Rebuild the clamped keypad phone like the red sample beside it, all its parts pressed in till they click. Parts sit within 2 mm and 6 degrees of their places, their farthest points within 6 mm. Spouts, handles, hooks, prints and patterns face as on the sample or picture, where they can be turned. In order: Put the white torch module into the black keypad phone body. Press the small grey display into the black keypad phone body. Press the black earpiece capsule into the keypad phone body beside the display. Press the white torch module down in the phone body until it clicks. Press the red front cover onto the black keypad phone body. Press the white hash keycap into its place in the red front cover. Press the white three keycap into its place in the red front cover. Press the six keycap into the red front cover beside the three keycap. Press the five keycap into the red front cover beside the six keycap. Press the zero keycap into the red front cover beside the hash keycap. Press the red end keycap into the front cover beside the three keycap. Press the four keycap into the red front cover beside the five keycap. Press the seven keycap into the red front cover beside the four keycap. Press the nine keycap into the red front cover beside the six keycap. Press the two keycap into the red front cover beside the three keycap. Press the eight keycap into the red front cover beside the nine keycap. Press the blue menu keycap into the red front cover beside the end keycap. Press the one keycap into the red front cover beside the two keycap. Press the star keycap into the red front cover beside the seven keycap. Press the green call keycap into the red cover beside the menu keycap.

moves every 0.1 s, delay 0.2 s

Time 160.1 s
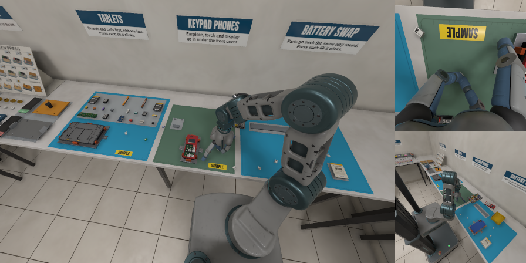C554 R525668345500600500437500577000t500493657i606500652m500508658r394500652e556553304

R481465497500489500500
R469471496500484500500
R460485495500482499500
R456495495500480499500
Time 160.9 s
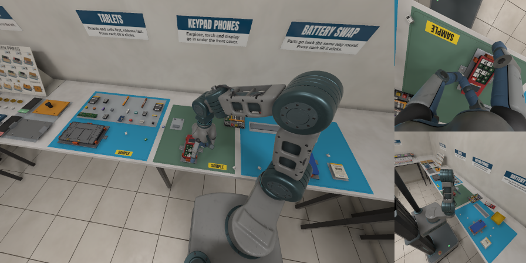C554 R501655342500600500411500546000t500493657i598500656m500508658r392500651e550551303

R466505496500482500500
R478506497500486500500
R487506498500491501500
R494504499500496501500
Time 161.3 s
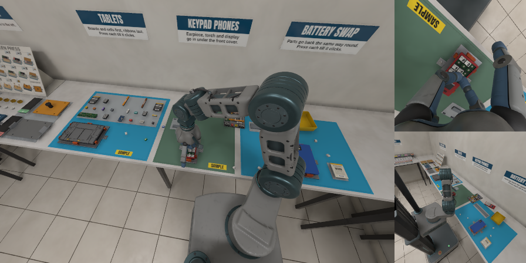C554 R485657340500600500402500520000t500493657i598500656m500508658r392500651e538554307

R499501500
hold
hold
hold
hold
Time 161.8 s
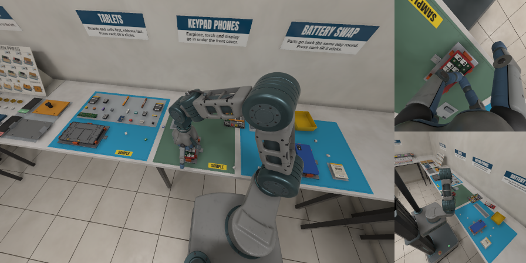C554 R483659339500600500401500514000t500493657i598500656m500508658r392500651e536555308

R500502500
R500504500
R500505500
R500505500
R500506500
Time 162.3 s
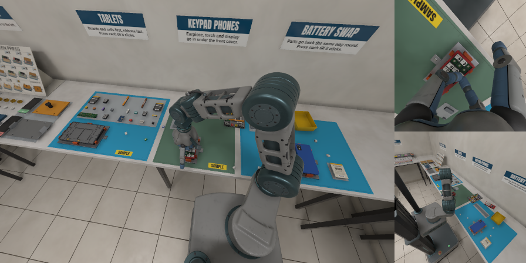C554 R483659339500600500401500514000t500493657i598500656m500508658r392500651e535555308

R500506500
R501508500
R501511500
R500511499
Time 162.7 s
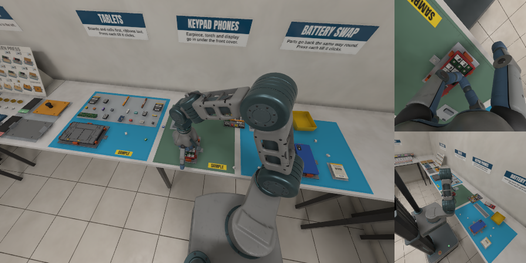C553 R483661340500600500401500514000t500493657i598500656m500508658r392500651e535556308

hold
hold
R500505500
R501500500m500471479r499500499
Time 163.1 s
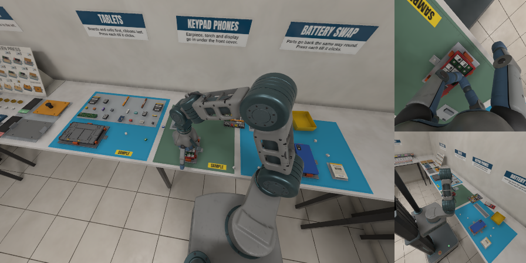C553 R483661340499600500401499514000t500493657i598500656m500508658r392500651e534556309

R501499500t500514491i506500496m500478485r495500497
Rt500503497i518500489m500493495r493500495
R500499499t500495500i518500489m500504499r492500494
Rt500494500i515500490m500505500r493500495
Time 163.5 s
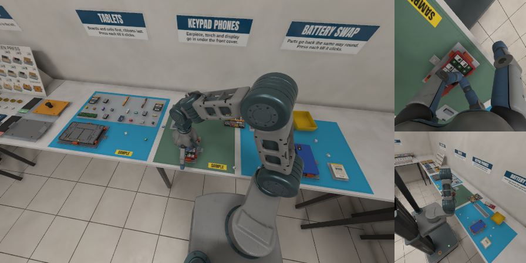C554 R483661339500600500401500514000t500493657i601500654m500508658r389500649e535556308

Rt500495501i512500490r494500495
Rt500496501i509500493r494500495
Rr495500495
Rr496500496
